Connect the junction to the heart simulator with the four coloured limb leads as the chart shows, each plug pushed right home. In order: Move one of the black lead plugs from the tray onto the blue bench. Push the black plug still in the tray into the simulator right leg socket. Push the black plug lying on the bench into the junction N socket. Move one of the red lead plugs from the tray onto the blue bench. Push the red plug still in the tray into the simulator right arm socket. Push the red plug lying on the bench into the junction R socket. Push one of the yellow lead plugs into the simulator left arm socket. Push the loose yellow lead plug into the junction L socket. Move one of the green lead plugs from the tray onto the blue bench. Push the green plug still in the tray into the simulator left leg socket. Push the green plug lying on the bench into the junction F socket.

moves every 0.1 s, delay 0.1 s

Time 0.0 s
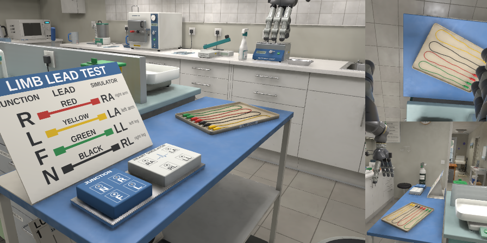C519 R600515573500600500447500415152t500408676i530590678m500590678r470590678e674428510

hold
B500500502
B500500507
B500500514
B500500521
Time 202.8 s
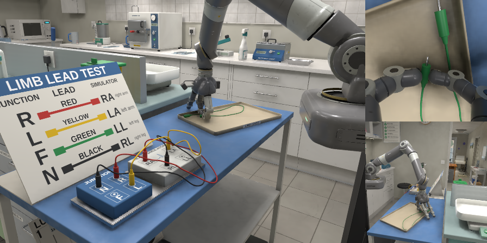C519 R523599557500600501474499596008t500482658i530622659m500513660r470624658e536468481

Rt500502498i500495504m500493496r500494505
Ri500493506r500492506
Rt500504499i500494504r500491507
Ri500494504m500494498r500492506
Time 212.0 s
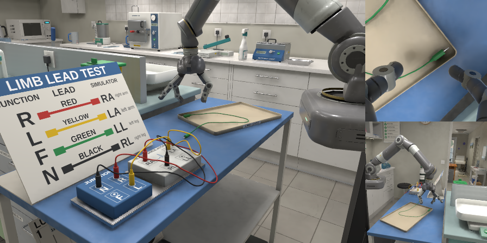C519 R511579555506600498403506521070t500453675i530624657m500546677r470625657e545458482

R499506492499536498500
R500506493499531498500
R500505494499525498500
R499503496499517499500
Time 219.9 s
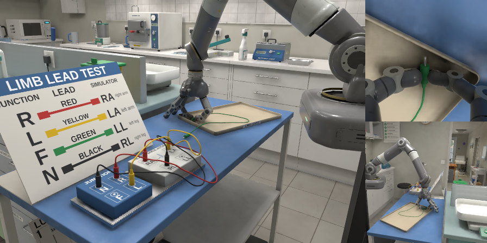C519 R512599547498600501413498549006t500482657i530614666m500512659r470613666e541462481

R501497500t500505498i500492505r500495503
R501490499i500492505m500493497
R501481498i500492505e502493490
R499473496500502499500
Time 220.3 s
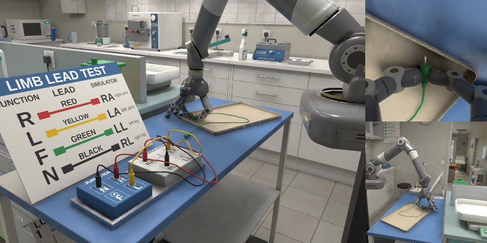C519 R512597547498600501413498549006t500483657i530606671m500512659r470604673e542460480

R494474486500506500500
R489481473501513502500
R485489461502519503500
R481495450503523503500
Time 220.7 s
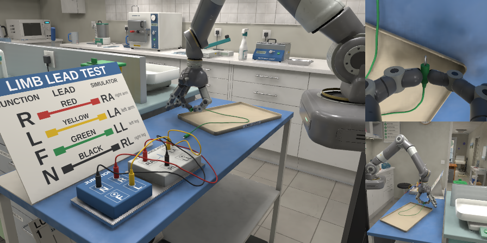C519 R510587541497600502419496558006t500483657i530601674m500512660r470602674e544454471

R479498447504525503500
R479499450504525502500
R481499452503524502500e494503446
R482499454504523502500e495507445
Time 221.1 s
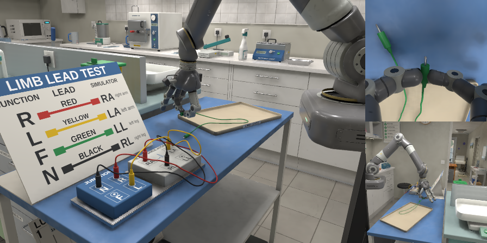C519 R502585522494599508442490581006t500483657i530600674m500512660r470602674e543450450

R482498455504523501500e497510444
R482497455504523501500
R481497454505524501500
R481496453505525500500
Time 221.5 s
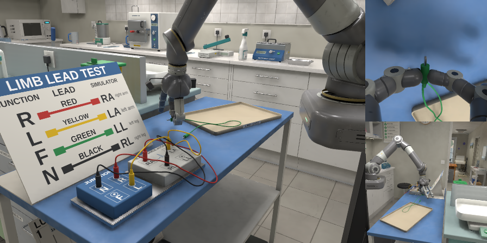C519 R494584501496599516475483595006t500483657i530600674m500512660r470602674e542455425

R480494449505527499500
R478493445506529499500
R478493444506529498500
R480493445505528498500
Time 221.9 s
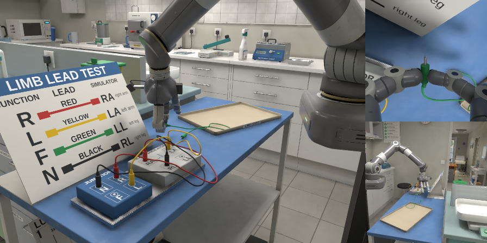C519 R484581477505597525520474595006t500483657i530600674m500512660r470602674e544468398

R484498455504524498500e498533475
R489504467503519497500e494529486
R494510481501513498500e492521495
R499514494500507499500
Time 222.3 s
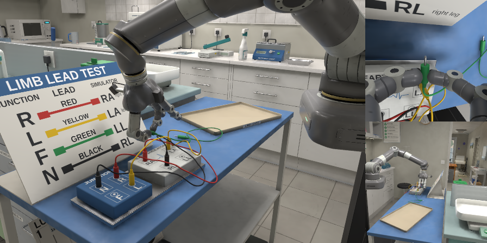C519 R478580456518594529552466579006t500483657i530600674m500512660r470602674e544483385

R501511501
hold
R500500500499500500500
hold
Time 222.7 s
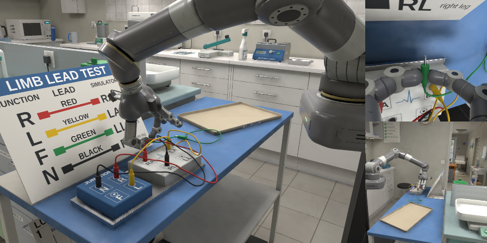C519 R478584454520594528556466575006t500483657i530600674m500512660r470602674e542487385

hold
hold
hold
R502506502
R503512504
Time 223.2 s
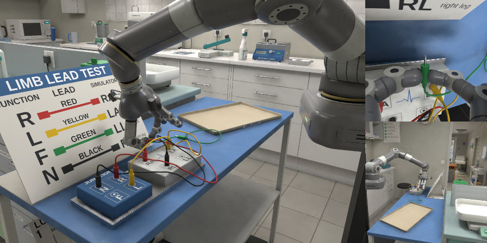C519 R478584454520594527556466575006t500483657i530600674m500512660r470602674e542486385

R503514504
R503513504
R504512503
R503510503
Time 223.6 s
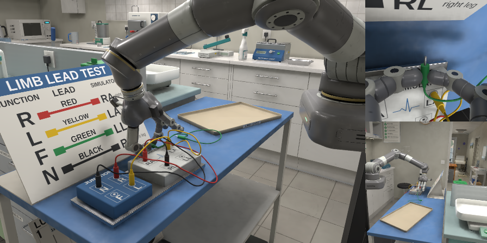C519 R479589456520594527556466575006t500483657i530600674m500512660r470602674e541489385

R503509501
R502506501
hold
hold
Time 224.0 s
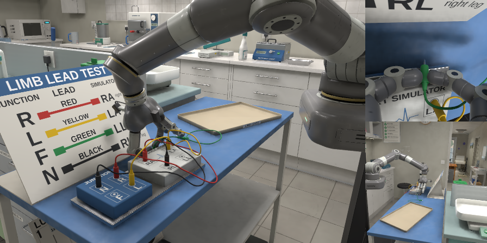C519 R479593457520594527556466575005t500483657i530600674m500511660r470602674e540491385

hold
Rt500508496i500502499m500487493r500508495
Rt500513493m500480487
Rt500514493i500501499m500478486r500506496
Rt500514492
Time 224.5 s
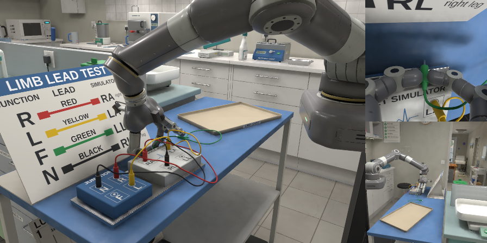C519 R480593457520594527556466575005t500483657i530602674m500511660r470606671e540491385

R499498500i500499500m500477485
R497493500i500497501r500501499
R494484498t500513493i500496502m500479487
R492473494t500509495i500494503m500484491r500502499
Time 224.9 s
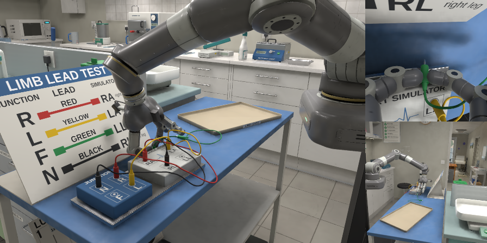C519 R479592457520594527556466575005t500483658i530600674m500511660r470605672e540490386

R491465491t500506497i500494503m500489494r500503498
R491462489t500507496i500497501m500488493
R492464490t500509495m500486491r500503498
R494471491499501499500t500510494m500483490r500504497
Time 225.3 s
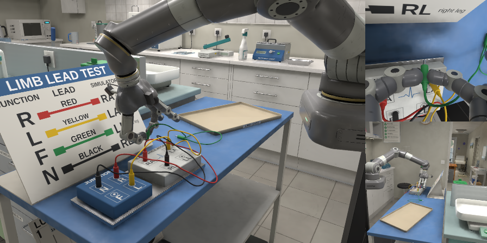C519 R475578453520594527556466575005t500483658i530594677m500511660r470604673e543483386

R500479493497505498500t500512493m500481488
R508486494494510498500t500513492m500479486e497492509
R519494493489516497500t500514491m500477484
R529499492484522497500
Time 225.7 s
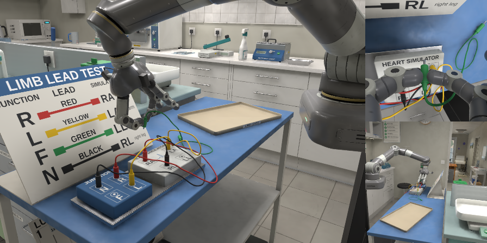C519 R475568450523595521561469572005t500483658i530594677m500511660r470602674e544478389

R535498491481526498500
R540494489479528499500m500477485
R539492488479527500500
R533491491482524502500
